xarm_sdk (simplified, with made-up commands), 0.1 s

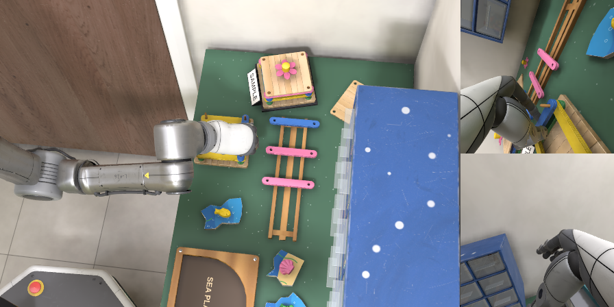R 580 -92 397, 53 58 -63, 81 -56 17, 104, tips 9 -10 133, 25 112 135, 7 113 135, -11 113 131. L 522 454 36, 3 57 -82, -100 5 0, 3, tips 16 -38 134, 17 -65 135, 7 -48 68, -11 -47 60. Base. Camera 649 -185 1348, -10 41 -90, 99 9 -7
right.set_servo_cartesian([579.5, -92.2, 396.9, 165.1, -49.7, 66.9])
right.set_gripper_position(850)
right.move_thumb(8.8, -9.9, 133.1)
right.move_index(24.9, 112.2, 134.9)
right.move_middle(6.5, 112.7, 135.3)
right.move_ring(-11.4, 113.1, 131.3)
left.set_servo_cartesian([521.8, 453.6, 36.1, -179.8, 34.7, -92.7])
left.set_gripper_position(25)
left.move_thumb(16.4, -37.6, 134.1)
left.move_index(16.8, -65.4, 135.3)
left.move_middle(7.2, -48.4, 67.9)
left.move_ring(-10.7, -46.9, 60.0)
base.move(0.0, 0.0, 0.0)

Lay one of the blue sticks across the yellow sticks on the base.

right.set_servo_cartesian([579.5, -92.0, 396.9, 165.1, -49.6, 66.9])
left.set_servo_cartesian([522.0, 453.7, 36.4, -179.8, 34.7, -92.7])
left.set_gripper_position(0)
left.move_thumb(15.4, -43.6, 132.0)
left.move_index(17.8, -59.4, 133.3)
left.move_middle(7.2, -48.2, 68.4)
left.move_ring(-10.7, -47.0, 60.0)
base.move(0.0, -0.1, 0.0)
